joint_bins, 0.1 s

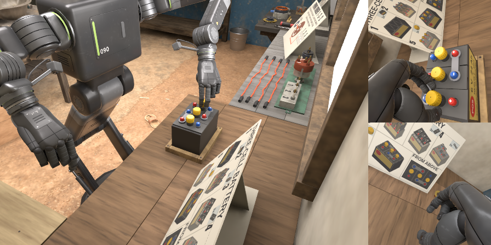R joints 129 106 -114 135 -107 74 -148, 323 -394 238, 0 0 -100, 100 0 0, 20, tips 15 22 124, 15 72 126, 6 44 74, -10 41 66, -21 39 59. L joints 113 51 -127 130 62 -36 43, 368 117 155, -1 1 -100, -66 75 1, 31, tips 15 -23 124, 23 -70 125, 6 -70 125, -10 -40 66, -21 -39 59. Torso joints 339. Base. Camera 780 -587 671, -46 65 -61, 81 58 2

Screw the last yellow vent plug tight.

128 128 128 128 128 128 128 54 128 128 128 128 128 128 128 128 128 128 128 128 128 128 128 120 124 138 135 111 99 172 83 128 128 128 128 128 128 128 128 128 128 128 128 128 128 128 128 128 128 128
